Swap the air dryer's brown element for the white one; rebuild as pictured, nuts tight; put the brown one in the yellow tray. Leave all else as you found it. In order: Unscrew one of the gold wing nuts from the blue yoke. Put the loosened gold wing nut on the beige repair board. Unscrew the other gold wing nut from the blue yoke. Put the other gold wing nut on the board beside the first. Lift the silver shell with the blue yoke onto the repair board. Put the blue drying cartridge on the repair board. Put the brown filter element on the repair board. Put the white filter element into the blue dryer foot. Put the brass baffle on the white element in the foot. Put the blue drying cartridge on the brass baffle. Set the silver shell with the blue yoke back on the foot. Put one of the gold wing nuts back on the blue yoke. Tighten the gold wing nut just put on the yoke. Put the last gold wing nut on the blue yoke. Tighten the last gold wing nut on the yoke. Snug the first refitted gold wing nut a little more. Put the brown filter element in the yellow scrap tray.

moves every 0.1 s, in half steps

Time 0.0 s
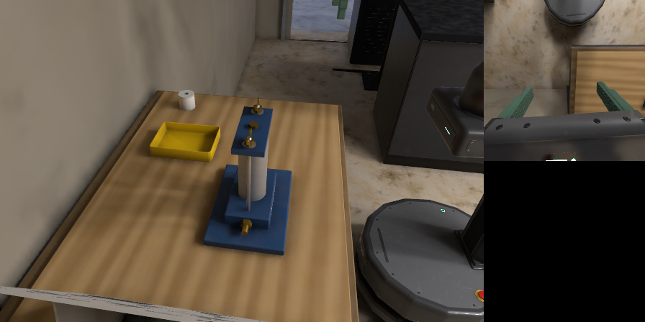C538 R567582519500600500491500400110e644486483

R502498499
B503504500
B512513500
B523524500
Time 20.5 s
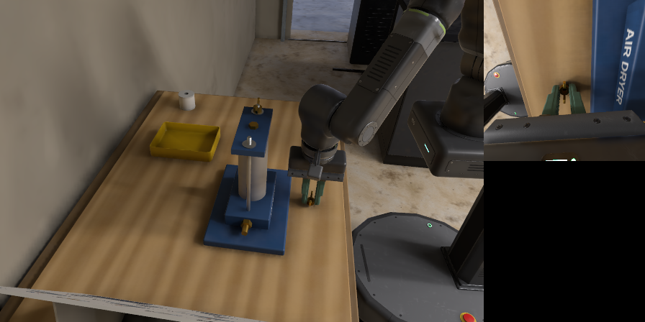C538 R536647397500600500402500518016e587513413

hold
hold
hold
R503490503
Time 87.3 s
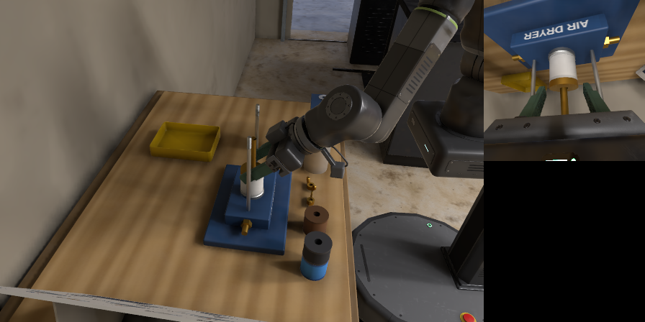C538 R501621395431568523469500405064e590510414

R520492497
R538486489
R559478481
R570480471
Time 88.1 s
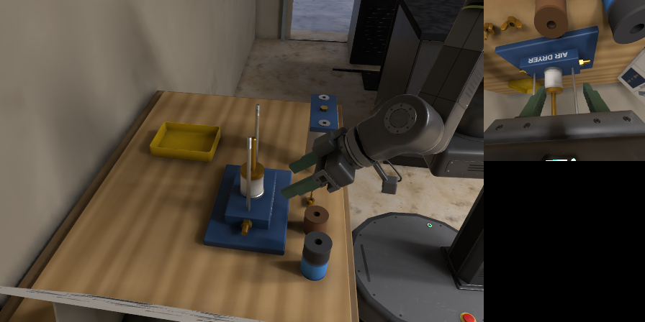C538 R521618378430568523469500405064e603507405

R541514407
R548510413
R550506421
R544502438
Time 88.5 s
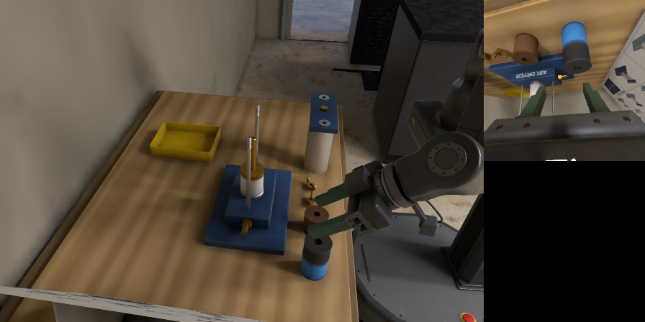C538 R530621359431568523469500405064e609513393

R532500459
R518498479
R506498494
hold
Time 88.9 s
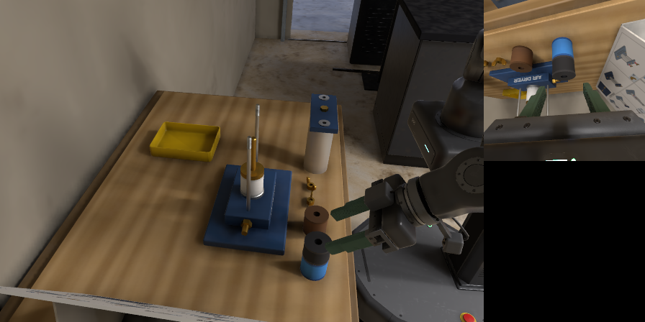C538 R535620353431568523469500405064e612514389

hold
hold
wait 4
R497508503
R493522505
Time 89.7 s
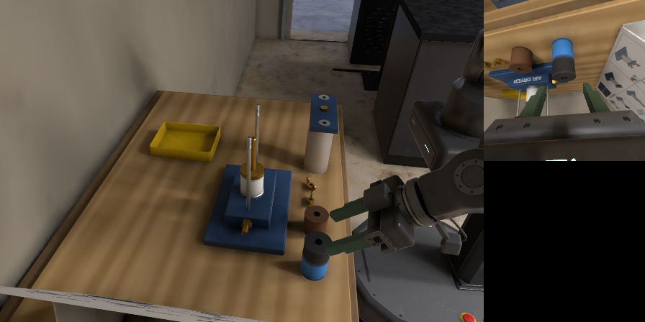C538 R534622353431568523469500405064e611514389

R489538504
R487548505
R487554507
R487554507498500501500
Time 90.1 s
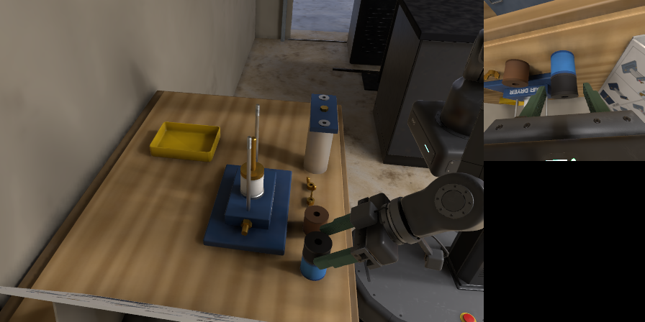C538 R531633354431568523469500405064e607521385

R487554507
R487552507
R491542505
R495528504
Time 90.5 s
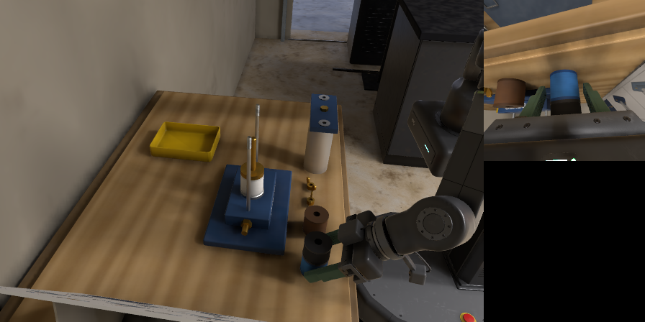C538 R529643355430568523469500405064e601528382

R499512503
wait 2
R501498502500500500460
R501498502500500500460
R501498502500500500460
hold
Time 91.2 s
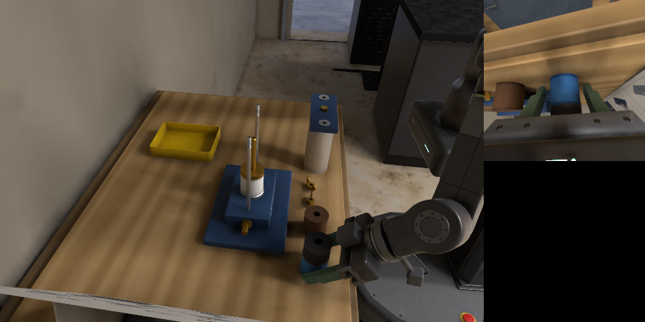C538 R528644355431568523469500405064e601529382

hold
R502498499500500500460
R501498502500500500490
R501498502500500500490
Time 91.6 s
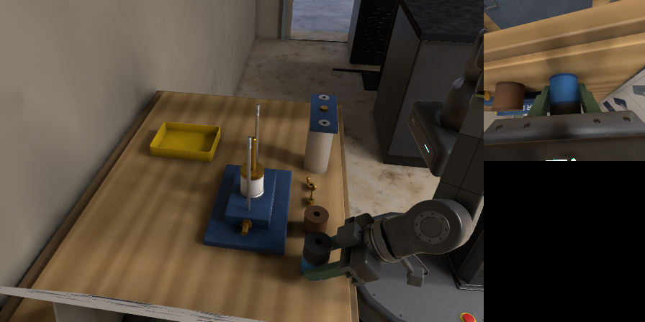C538 R528644355431568523469500405047e601529381

R501498502500500500490
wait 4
R503488501
R501476502
R493454505
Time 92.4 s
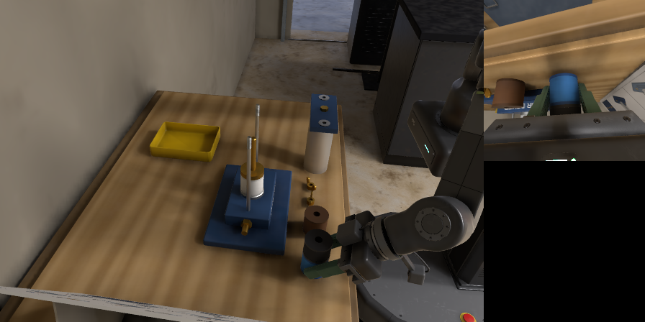C538 R528642355431568523469500405047e601528382

R482436509
R469420520
R461410533
R461408546
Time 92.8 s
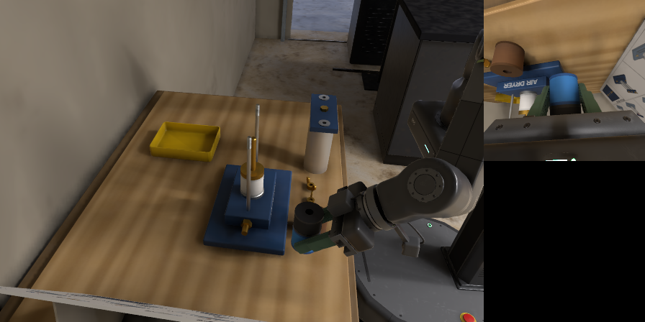C538 R522626359431569523469500405047e602518391

R464410555
R470414564
R474418571
R479424579
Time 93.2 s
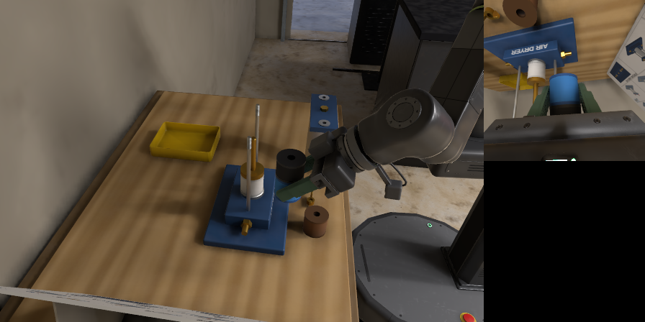C538 R515608372431568522469500405047e604506405

R481432583
R476446581
R469460575
R462478560
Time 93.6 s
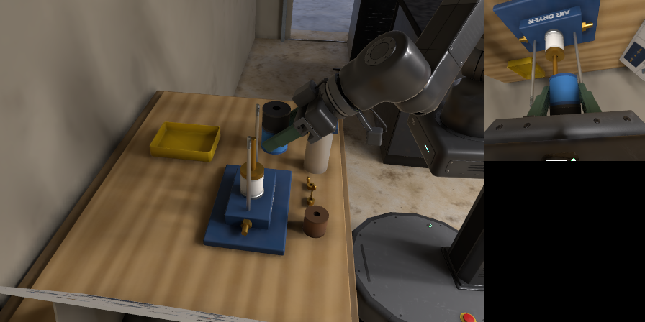C538 R511597387431568522469500405047e607499418

R458492543
R464502523
R474504511
R487500507
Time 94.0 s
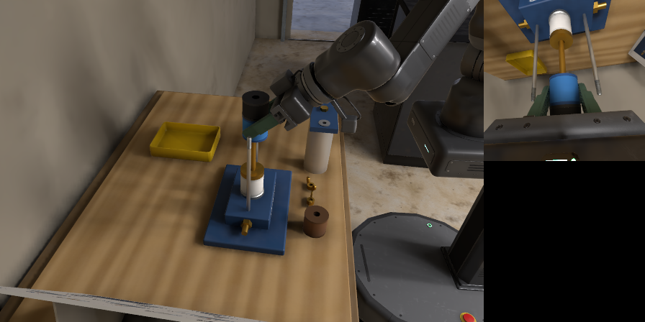C538 R502596395431568523469500405047e602500420

hold
hold
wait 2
R503498501
R504498501
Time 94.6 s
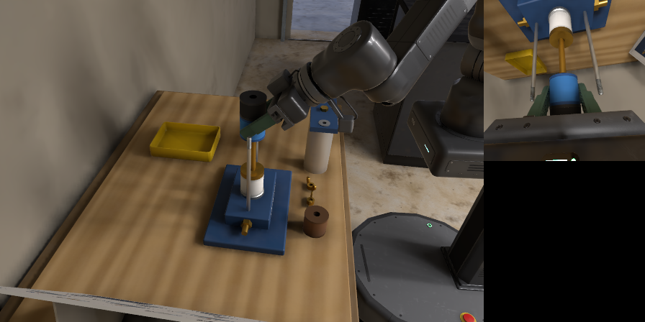C538 R501596395431568523469500405047e602500420

hold
hold
R503498501
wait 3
R503502501
R503506501
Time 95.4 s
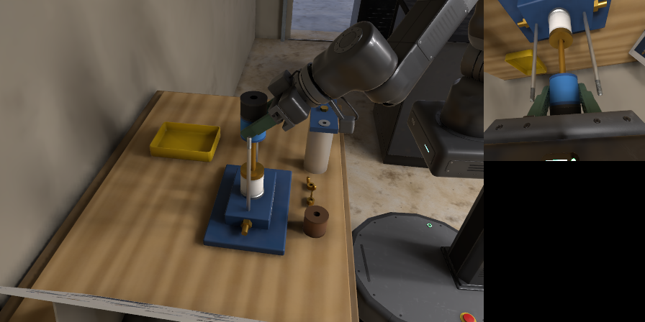C538 R501596395431568523469500405047e602500420

R503508501
R503508503
R503510503
R501508502
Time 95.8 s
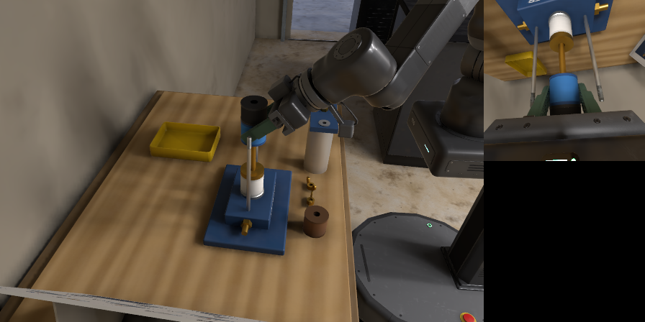C538 R502599395431568523469500405047e601501419

R501506502
R503504501
hold
hold
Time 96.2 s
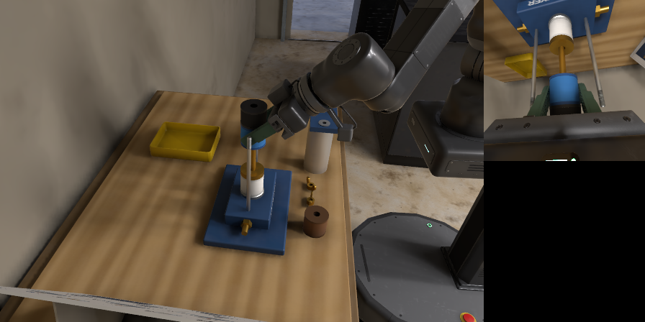C538 R502600395431568523469500405047e600501419

hold
R503506501
R503520501
R501540502
R501554502
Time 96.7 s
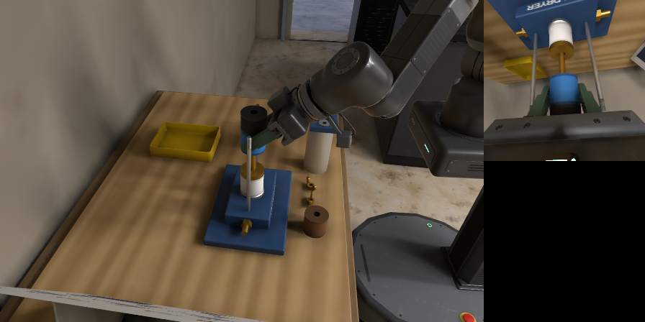C538 R501604395431568523469500405047e598503418

R503556501
R503548501
R501530502
R503518503
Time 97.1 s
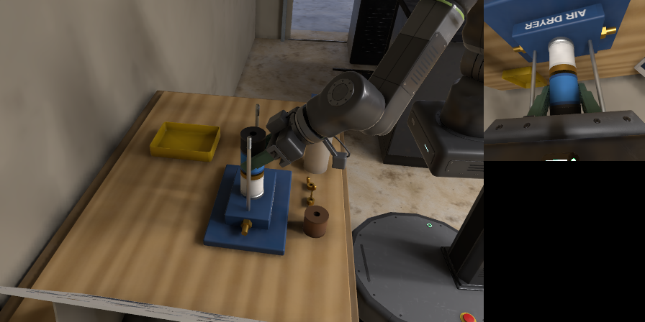C538 R501616395431568523469500405047e592508415

R503506501
hold
hold
R501500502500502500517
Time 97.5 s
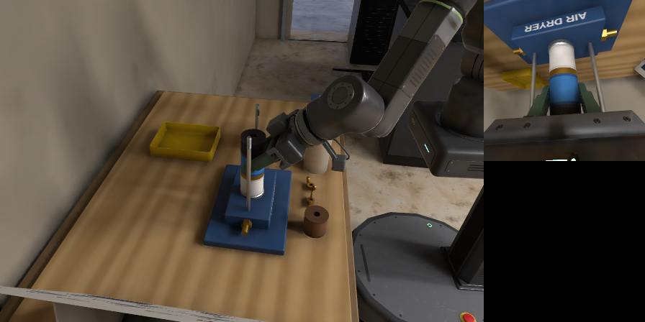C538 R501617395431568523469500405047e592508415

hold
hold
hold
hold
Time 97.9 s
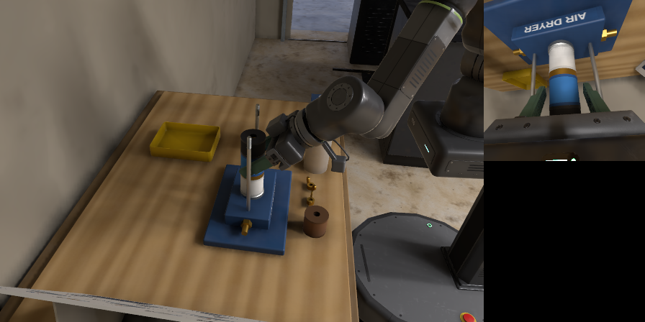C538 R501617395431568523468500405064e592509414

R503496503
R511494500
R522492496
R537486491500500500508
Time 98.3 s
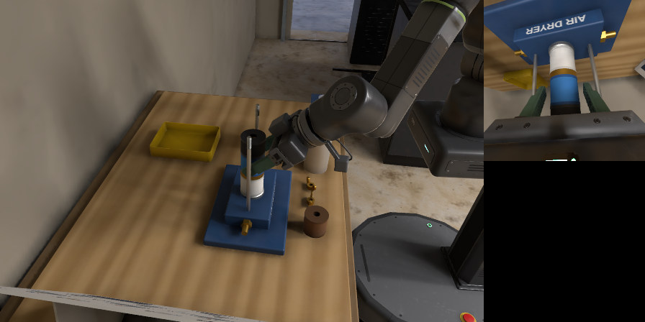C538 R503616395431568523468500405064e593508414

R550482486
R552474486497504499500
R549468493498512494500
R542464500497520491500
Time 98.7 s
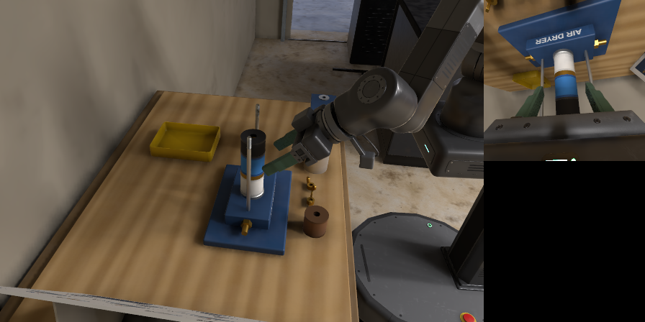C538 R514611392433570525464500407072e601503414

R538468506493526486500
R536474511492530484500
R534476518492534484500
R532482525490534484500
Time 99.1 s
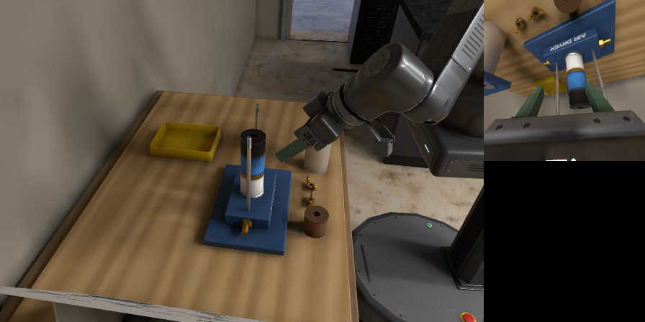C538 R521605393447578534445500416072e607500414

R530486532488532485500
R525488536488532485500
R520492538488534485500
R518496538486534486500
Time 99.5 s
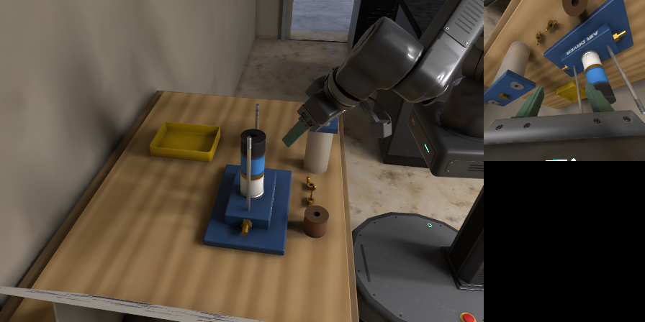C538 R527603400465586537426500432072e608498418

R517498541485532488500
R516498539486532490500
R516498539486532490500
R516498539484532491500
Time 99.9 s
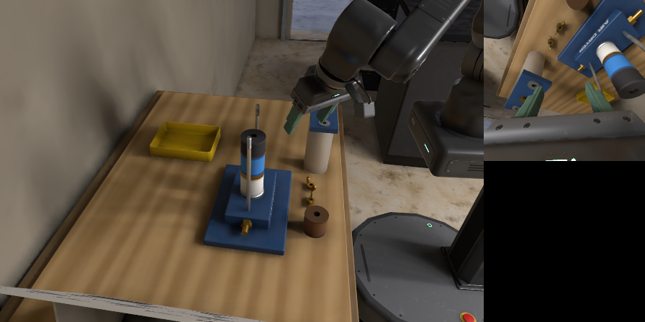C538 R530603407480592535414500450072e608496423

R517498536482532491500
R517496536483532493500
R519496536483532493500
R521494535482532496500
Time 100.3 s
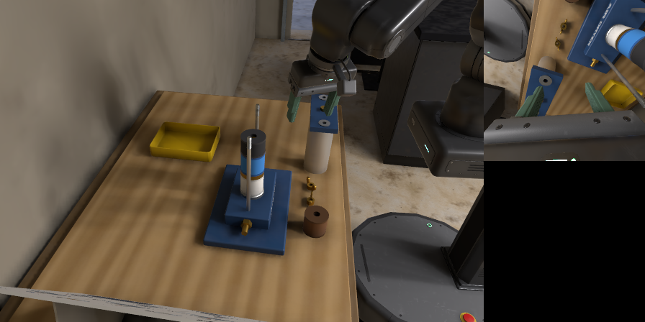C538 R534603416494597524403500475072e608494430

R520494533482532496500
R521492531482532498500
R521490531482532498500
R524488532483532500500
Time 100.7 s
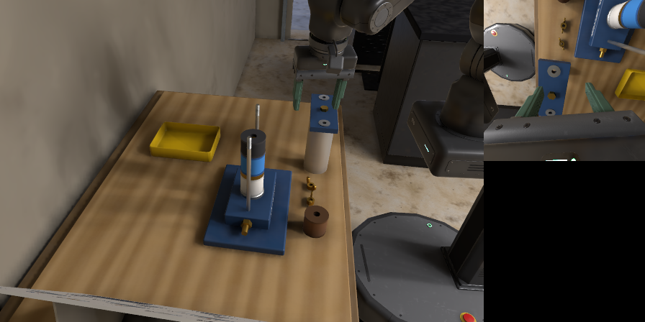C538 R538601422500599511400500499072e612491437

R528486532483532500500
R530484530485526501500
R526486527490514501500
R517490519496506501500
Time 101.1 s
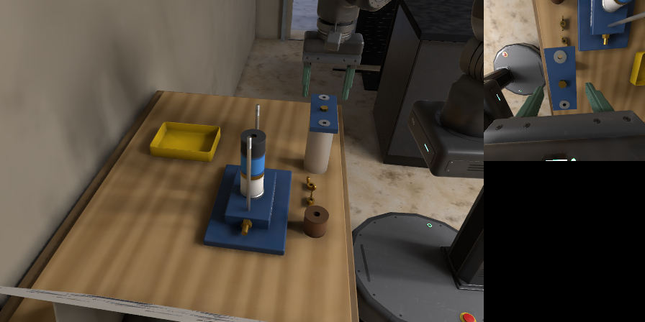C538 R544598429500600500402500517072e619487443

hold
R503498501
hold
hold
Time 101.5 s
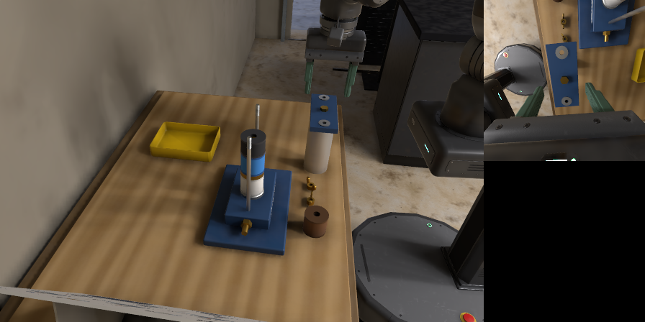C538 R545598430500600500402500518072e620487444

R503514501
R502530499
R499546498
R499558498
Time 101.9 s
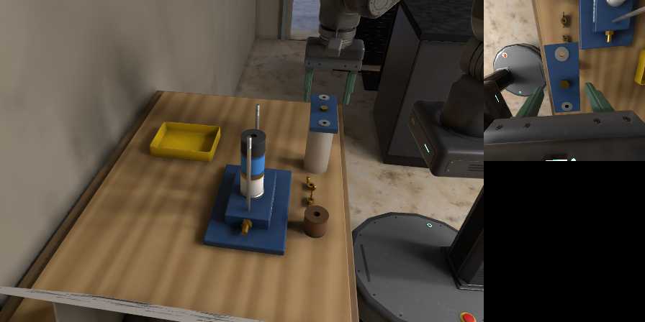C538 R545604429500600500402500518072e616488442

R502562499
R502560499
R502550499
R502536499
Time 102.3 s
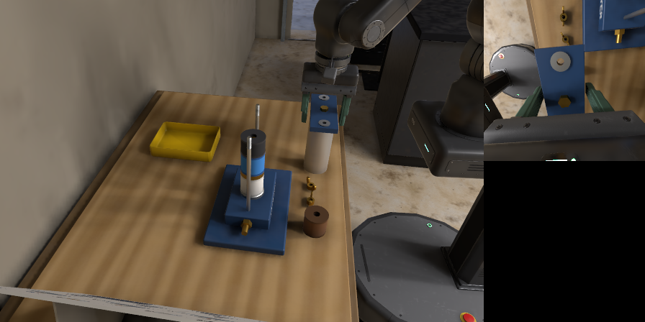C538 R544617429500600501402500518072e608492439

R503518501
hold
R501498502
R500498500500500500460
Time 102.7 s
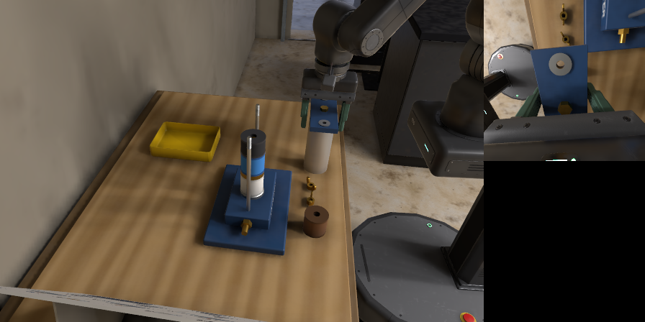C538 R545619429500600500402500518072e607492438

R500498500500500500460
R503498501500500500460
R503498501498500501460
R503498501498500501490
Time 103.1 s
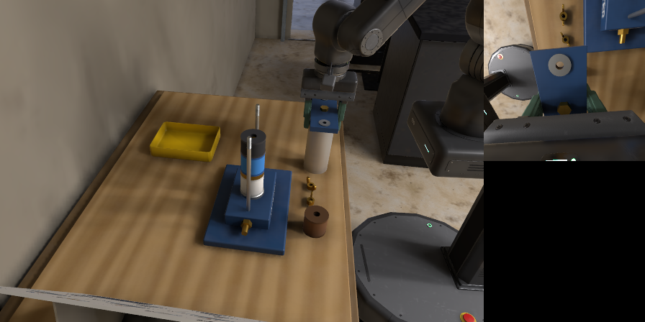C538 R544619429500600500402500518058e607492438

R503498501500500500490
R503498501500500500490
hold
R503498501
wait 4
R503490501
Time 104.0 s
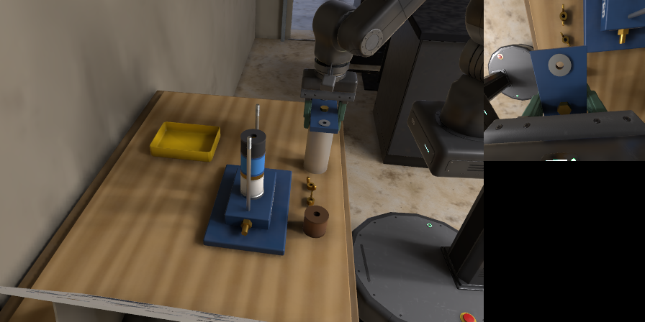C538 R544619429500600500402500518058e607492438

R503480501
R499460498
R494442494
R486420486
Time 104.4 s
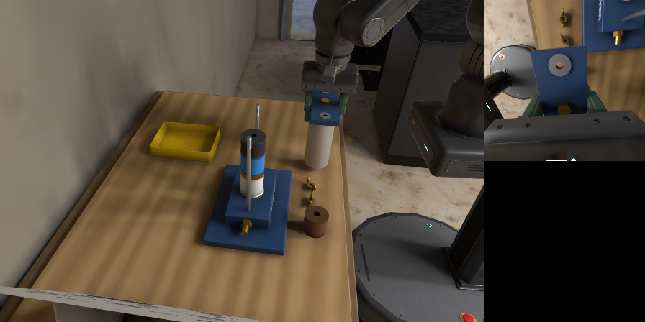C538 R544615428500600500402500518058e610491439

R480410480
R475410473
R472416468
R468418465
